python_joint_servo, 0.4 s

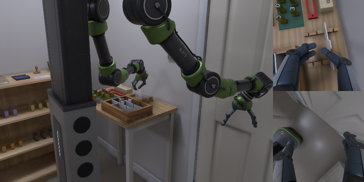R joints 6 37 53 29 -116 36, 652 -212 116, 13 10 -99, 78 -63 4, 126, tips 0 -75 146, 12 74 147, -12 74 147. L joints 33 15 82 6 -51 127, 551 589 113, 0 51 -86, 99 -10 -6, 13, tips 0 16 145, 12 -14 146, -12 -14 146. Torso joints 739. Base. Camera -355 -880 639, 50 81 -31, 85 -52 0
right.servo_j([0.096, 0.643, 0.917, 0.505, -2.016, 0.631])
right.gripper.move(0.126)
right.move_thumb(0.000, -0.075, 0.146)
right.move_index(0.012, 0.074, 0.147)
right.move_middle(-0.012, 0.074, 0.147)
left.servo_j([0.579, 0.255, 1.436, 0.096, -0.895, 2.224])
left.gripper.move(0.013)
left.move_thumb(0.000, 0.016, 0.145)
left.move_index(0.012, -0.014, 0.146)
left.move_middle(-0.012, -0.014, 0.146)
torso.move(0.739)
base.move(0.000, 0.000, 0.000)

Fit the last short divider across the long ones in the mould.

right.servo_j([0.097, 0.640, 0.924, 0.506, -2.019, 0.632])
left.servo_j([0.519, 0.451, 1.145, -0.217, -0.825, 2.674])
